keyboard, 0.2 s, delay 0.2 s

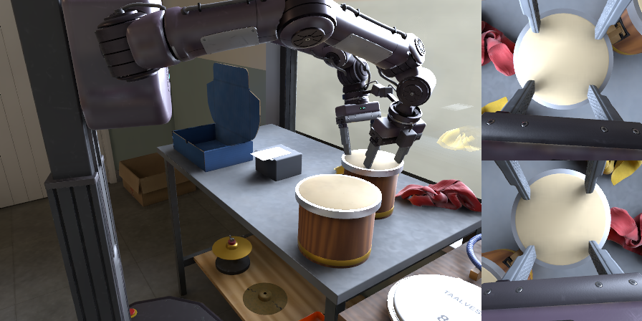R 347 349 855, -10 94 34, 96 0 29, 80. L 321 349 945, 11 94 -32, -95 0 -30, 80. Base. Camera 507, -1 37 93, 100 3 0

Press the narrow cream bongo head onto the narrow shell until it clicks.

R> d1 r19 s1 L> d1 r19 w1
